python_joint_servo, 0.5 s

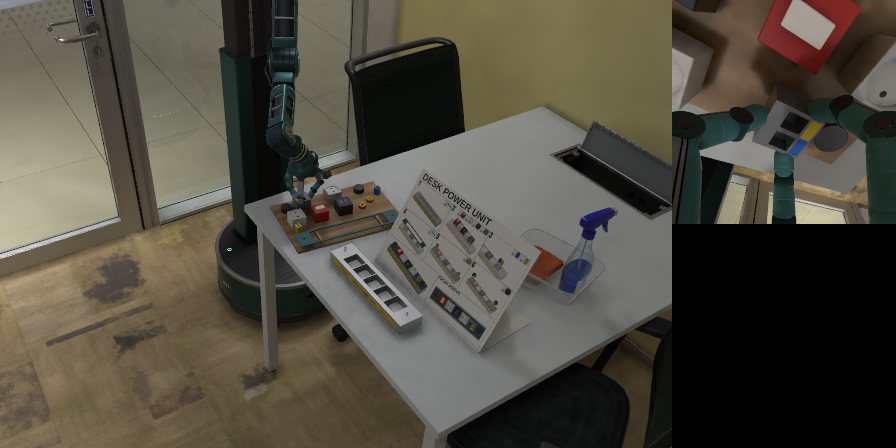R joints 38 24 48 35 -91 61, 422 -188 46, 0 -1 -100, -24 -97 1, 42, tips 0 -24 149, 27 16 152, -28 16 152. Torso joints 810. Base. Camera 1850 -1205 1323, -61 49 -62, 61 79 2
arm.servo_j([0.664, 0.427, 0.845, 0.618, -1.592, 1.057])
arm.gripper.move(0.042)
arm.move_thumb(0.000, -0.024, 0.149)
arm.move_index(0.027, 0.016, 0.152)
arm.move_middle(-0.028, 0.016, 0.152)
torso.move(0.810)
base.move(0.000, 0.000, 0.000)

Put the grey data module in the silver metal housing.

arm.servo_j([0.664, 0.406, 0.930, 0.621, -1.645, 1.094])
arm.gripper.move(0.027)
arm.move_thumb(0.000, -0.010, 0.143)
arm.move_index(-0.002, 0.000, 0.137)
arm.move_middle(0.001, 0.000, 0.137)
